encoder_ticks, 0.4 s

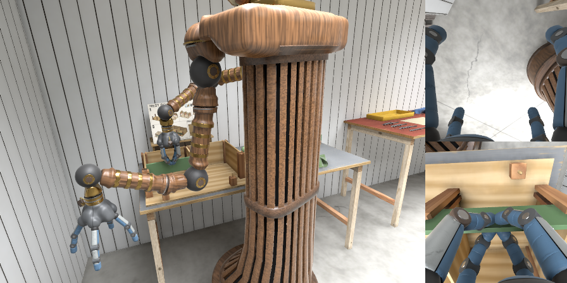R joints -11 84 -109 95 82 -72 87, 432 269 198, 2 -1 -100, 93 37 1, 8, tips 0 -14 176, 12 -3 176, -2 14 177, -14 3 177. L joints 84 6 -4 108 1 -114 73, 160 721 79, 0 0 -100, 89 -45 0, 195, tips 0 110 179, 110 0 179, 0 -110 179, -110 0 179. Torso joints 457. Base. Camera -696 828 683, 76 -58 -30, -62 -78 -7
1919,3009,807,3127,2976,1227,3039,8,0,-14,176,12,-3,176,-2,14,177,-14,3,177,3005,2118,2008,3274,2054,755,2875,195,0,110,179,110,0,179,0,-110,179,-110,0,179,457,0,0,2048

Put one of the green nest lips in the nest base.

1919,2999,803,3120,2967,1233,3037,0,-8,14,155,-19,20,150,18,-25,142,26,-18,142,3005,2118,2008,3274,2054,755,2875,195,0,110,179,110,0,179,0,-110,179,-110,0,179,457,0,0,2048
